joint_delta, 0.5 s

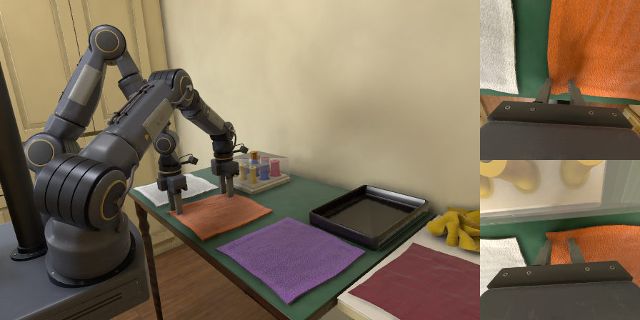R joints -38 75 -19 57 1 60 30, 550 95 15, 0 0 -100, 0 -100 0, 33. L joints -31 41 -16 124 -21 23 39, 351 100 15, 0 -1 -100, 0 -100 1, 33. Torso joints 495. Base. Camera -9 -745 412, 58 77 -27, 79 -61 -7

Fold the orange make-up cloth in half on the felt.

R501503500499500499500497 L495506496499499500504497 B500500500
